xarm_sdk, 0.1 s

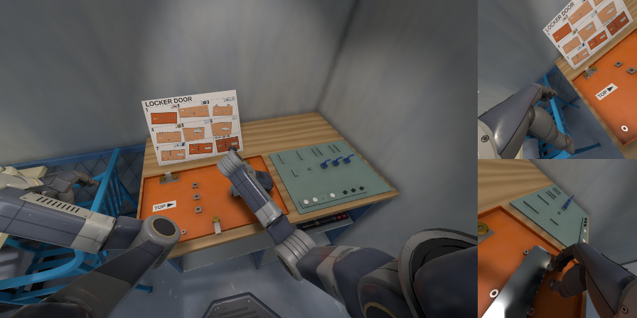R 501 -175 43, 0 0 -100, 7 -100 0, 22, tips 15 28 124, 24 65 125, 6 64 125, -10 41 59, -22 40 53. L 449 351 222, 0 0 -100, -100 0 0, 96, tips 15 12 123, 21 -106 124, 4 -106 125, -13 -107 122, -28 -104 102. Base. Camera 112 -15 666, 67 -13 -73, -19 -98 0
right.set_servo_cartesian([501.2, -175.0, 42.9, 180.0, 0.0, 3.9])
right.set_gripper_position(193)
right.move_thumb(14.9, 28.1, 124.4)
right.move_index(24.0, 65.3, 125.3)
right.move_middle(5.8, 64.4, 124.9)
right.move_ring(-10.1, 40.8, 59.3)
right.move_little(-21.7, 39.9, 52.8)
left.set_servo_cartesian([448.6, 351.0, 222.4, 179.9, 0.1, -90.0])
left.set_gripper_position(850)
left.move_thumb(15.0, 12.0, 123.1)
left.move_index(21.1, -105.7, 124.2)
left.move_middle(4.0, -106.2, 125.3)
left.move_ring(-12.6, -106.9, 121.5)
left.move_little(-28.2, -104.4, 102.2)
base.move(0.0, 0.0, 0.0)

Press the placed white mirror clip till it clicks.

right.set_servo_cartesian([499.4, -172.7, 33.2, 180.0, 0.0, 3.9])
right.set_gripper_position(206)
right.move_thumb(15.1, 28.2, 124.4)
right.move_index(24.0, 65.7, 125.3)
right.move_middle(5.8, 65.7, 125.5)
right.move_ring(-10.1, 40.0, 62.9)
right.move_little(-21.3, 39.2, 56.7)
left.set_servo_cartesian([448.7, 351.0, 222.4, 179.9, 0.1, -90.0])
